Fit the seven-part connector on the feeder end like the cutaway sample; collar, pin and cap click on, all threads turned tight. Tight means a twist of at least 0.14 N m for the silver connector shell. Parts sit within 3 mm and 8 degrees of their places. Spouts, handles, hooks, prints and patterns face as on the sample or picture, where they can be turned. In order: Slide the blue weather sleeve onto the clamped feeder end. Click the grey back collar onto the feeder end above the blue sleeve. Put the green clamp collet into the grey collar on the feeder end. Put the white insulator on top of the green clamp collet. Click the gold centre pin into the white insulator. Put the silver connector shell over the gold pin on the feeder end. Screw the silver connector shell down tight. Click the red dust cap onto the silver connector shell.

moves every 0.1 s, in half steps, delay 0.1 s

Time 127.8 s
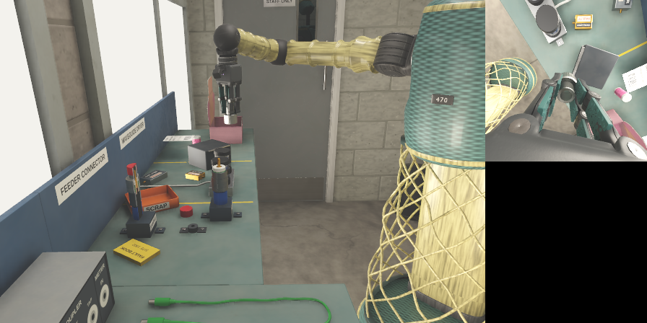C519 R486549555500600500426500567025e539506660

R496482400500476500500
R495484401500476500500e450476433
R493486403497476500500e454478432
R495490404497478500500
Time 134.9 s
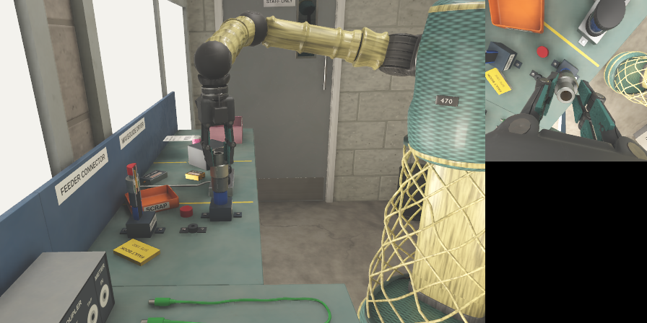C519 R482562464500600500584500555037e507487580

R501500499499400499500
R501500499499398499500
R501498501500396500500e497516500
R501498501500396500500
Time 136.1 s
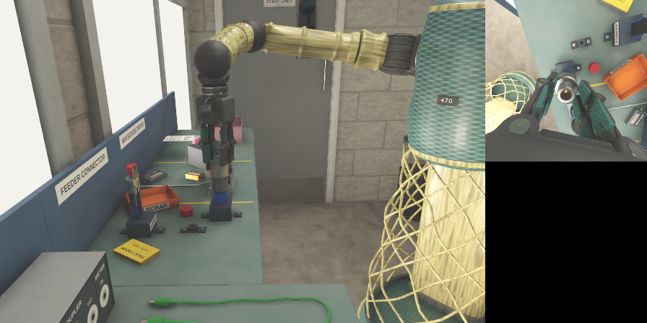C519 R482562464500600500405500532038e506493581

R500500500500396500500
R500498500501398499500e499510501
R503498500501398499500
R501500499499396499500
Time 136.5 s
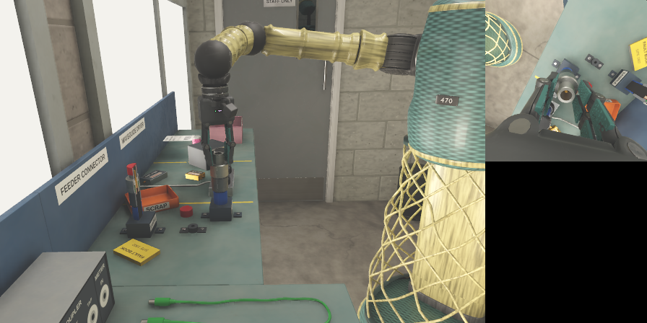C519 R482562464500600501410500456037e506495581

R501500499499398499500
R500500500500398500500e499512499
R501500499500398500500
R503500500501398499500
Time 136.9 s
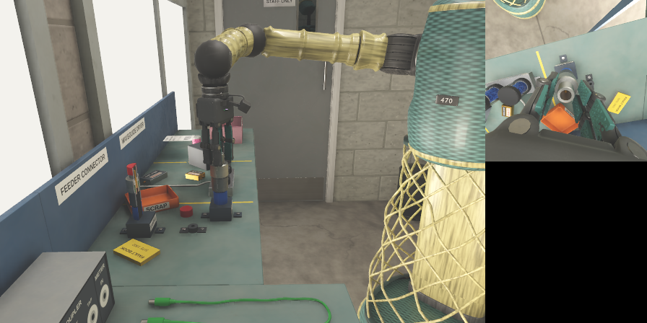C519 R482562464500600500467500406037e505497582

R501496499500396500500
R501498499499396499500
R500498500500398497500e499510499
R500500500500398500500
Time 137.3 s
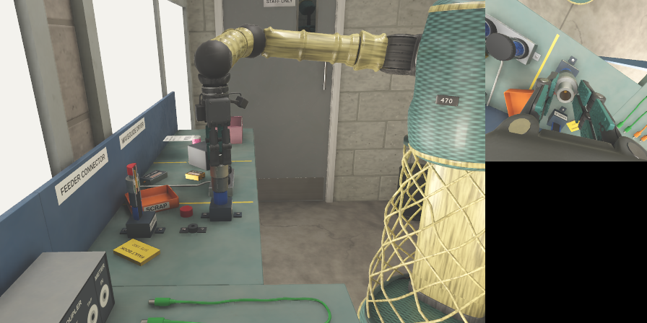C519 R482562464500600500543500410037e505497582

R500502500500398500500
R503500500500408500500
R503498500500424500500
R501498499500454500500e500508503
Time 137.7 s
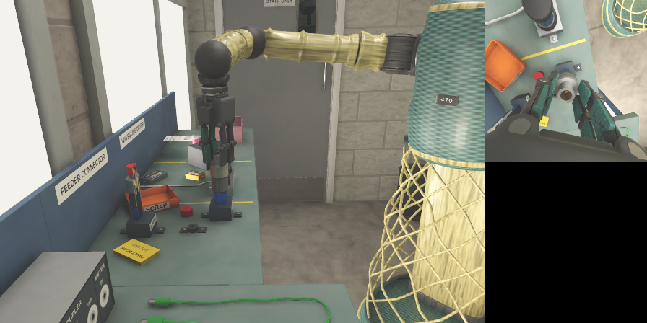C519 R482562464500600500590500457037e505498582

R501500499500482500500
hold
hold
R503498500500500500462
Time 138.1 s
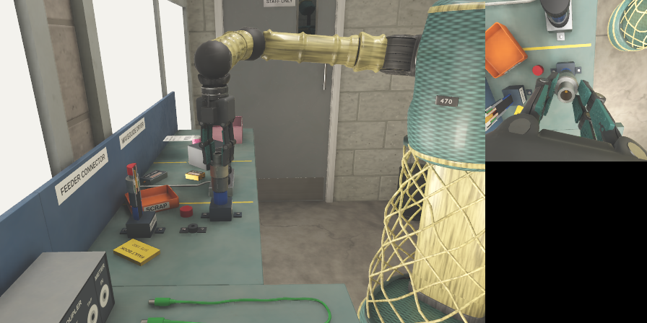C519 R482562464500600500594500465037e505499582

hold
hold
hold
R501500499500502500500
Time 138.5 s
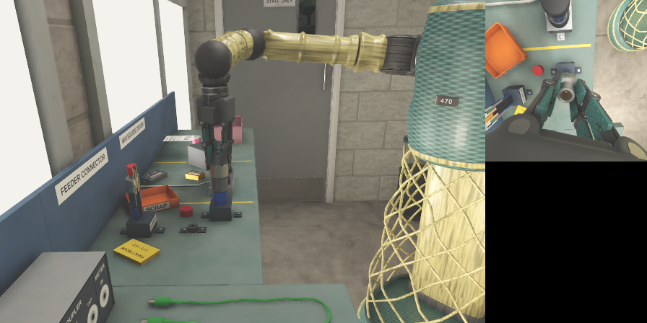C519 R482562464500600500594500465025e505499582

R501500499500520500500
R501500499500546500500
R501500499500572500500
R501500499500592500500
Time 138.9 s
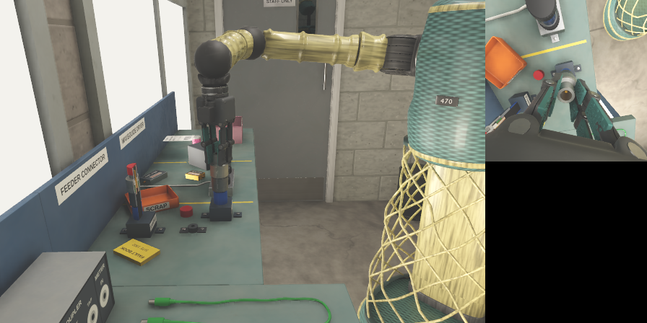C519 R482562464500600500578500437025e505498582

R501500499501600501500e500498500
R501500499501602501500
R501500499501602501500
R501500499501602501500
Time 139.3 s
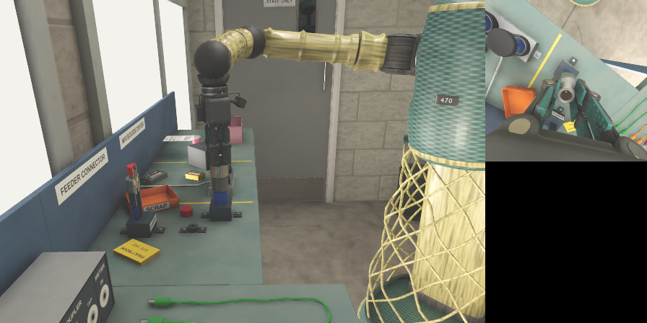C519 R482562464500600500512500401025e505497582

R501500499501604501500e500500497
R501500499501604501500
R501500499501602501500
R501500499501602501500
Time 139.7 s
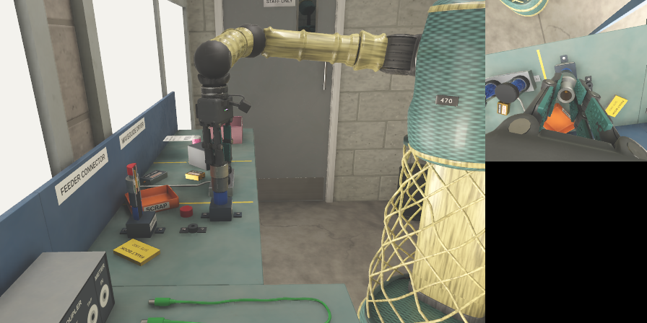C519 R482562464500600499439500421025e506496582

R501500499501602501500e501492499
R501500499501604501500
R501500499501604501500e500498497
R501500499501604501500
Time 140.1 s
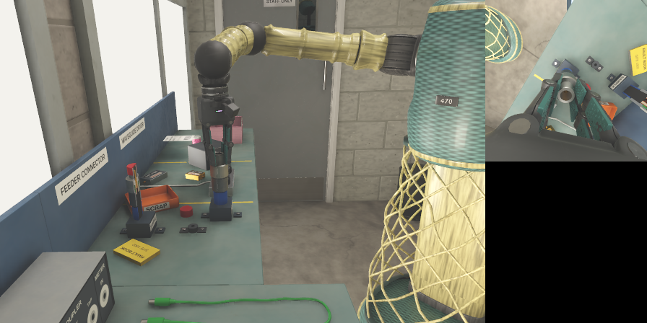C519 R482562464500600500401500487025e506494582

R501500499501602501500
R501500499501602501500
R501500499501602501500e501492499
R501500499501602501500
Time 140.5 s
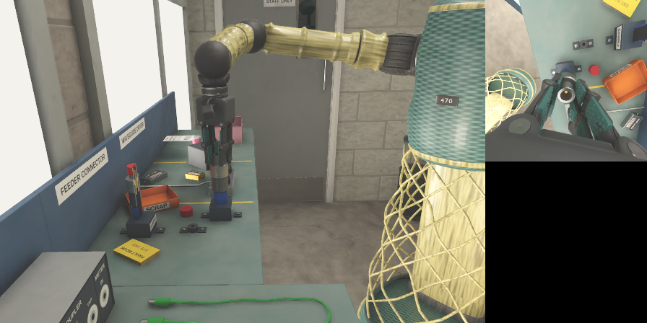C519 R482562464500600500420500560025e506492582

R501500499501602501500e500498497
R501500499501602501500
R501500499501604501500
R501500499503604500500
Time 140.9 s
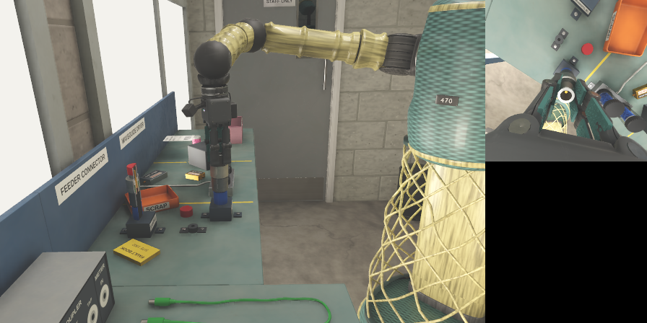C519 R482562464500600499486501599025e506491582

R501500499503602500500
R501500499504602501500e501494496
R501500499504602501500
R501500499503602500500
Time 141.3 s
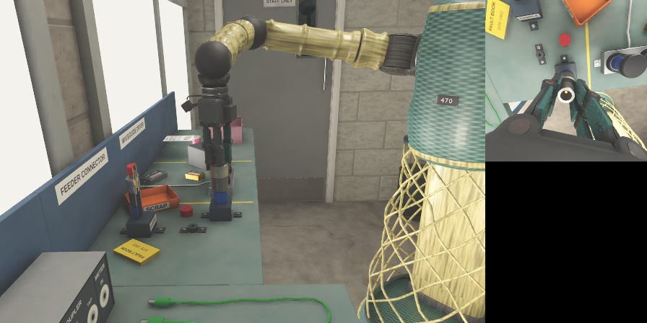C519 R482562464500600499559501580025e506489581

R501500499503602500500
R501500499503594500500e501494496
R501500499501580501500
R500500500500558500500
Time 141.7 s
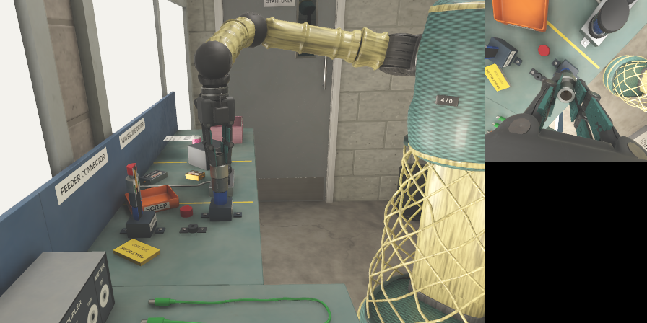C519 R482562464500600500597500523025e507487581

R500500500500528500500
hold
hold
hold
hold
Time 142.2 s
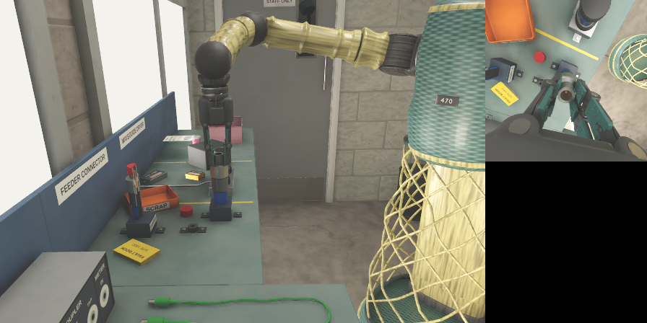C519 R482562464500600500599500511025e507487580

R501500499500500500513
hold
hold
hold
R501498501500488500500
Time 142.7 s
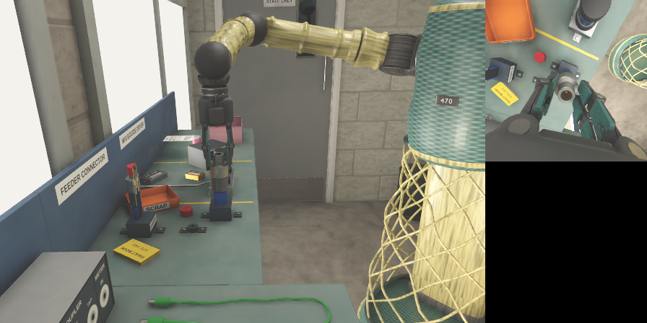C519 R482562464500600500599500511038e507487580

R501498501500462500500
R501498499500434500500
R501500499500414500500e497512500
R501500499500402500500
